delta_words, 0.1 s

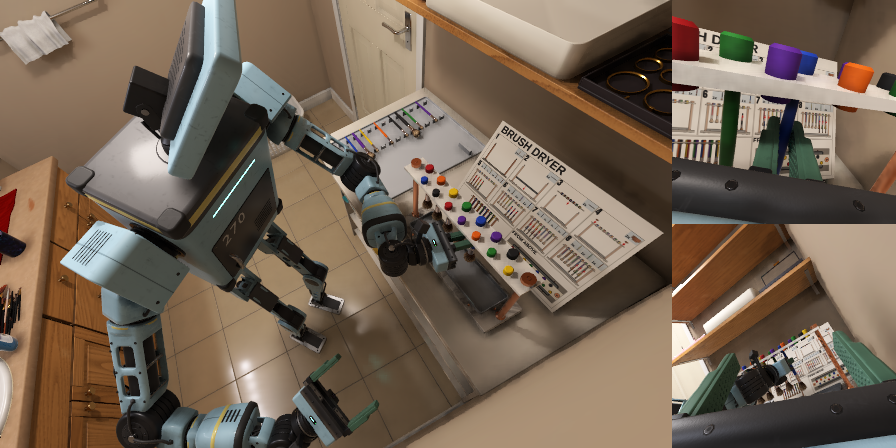R -104 684 74, 77 -45 45, 61 31 -73, 99. L 203 712 389, 98 0 19, 19 0 -98, 11. Base. Camera 906, -17 82 54, 98 20 0

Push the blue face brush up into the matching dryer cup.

R right 0 L up 16 tipaway 0 close 11 B500500500
